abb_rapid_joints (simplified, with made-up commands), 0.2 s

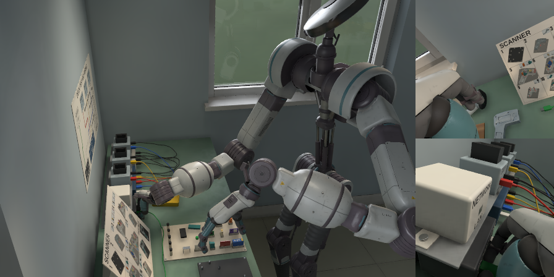R joints 28 9 -17 74 -29 -95 122, 706 -317 741, 34 -12 -93, -25 -97 3, 3, tips 24 41 133, 27 74 136, 9 56 78. L joints 42 57 -38 123 41 -81 48, 604 273 1053, 0 0 -100, -100 0 0, 119, tips 21 13 152, 30 -130 154, 6 -130 154. Torso joints 569. Base. Camera 1070 1058 1911, -40 -78 -49, -89 46 1
T_ROB_R: MoveAbsJ [28.3,8.6,-17.3,74.1,-29.3,-94.9,122.5], v10, fine, tool0;
T_ROB_R: g_MoveTo 3.4;
T_ROB_R: Set_thumb [23.6,41.1,133.2];
T_ROB_R: Set_index [26.6,73.6,136.0];
T_ROB_R: Set_middle [8.9,56.0,78.4];
T_ROB_L: MoveAbsJ [41.9,57.0,-37.9,122.9,40.6,-80.9,48.2], v10, fine, tool0;
T_ROB_L: g_MoveTo 119.0;
T_ROB_L: Set_thumb [21.4,13.5,151.9];
T_ROB_L: Set_index [29.9,-129.6,153.6];
T_ROB_L: Set_middle [5.8,-130.1,154.5];
Set_torso [568.9];
Set_base [0.0,0.0,0.0];

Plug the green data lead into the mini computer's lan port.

T_ROB_R: MoveAbsJ [28.0,8.7,-17.3,74.5,-29.3,-95.2,122.3], v20, fine, tool0;
T_ROB_R: Set_thumb [23.6,40.3,133.2];
T_ROB_R: Set_index [26.8,73.9,135.5];
T_ROB_R: Set_middle [8.9,56.0,78.5];
Set_base [-0.2,0.0,0.0];
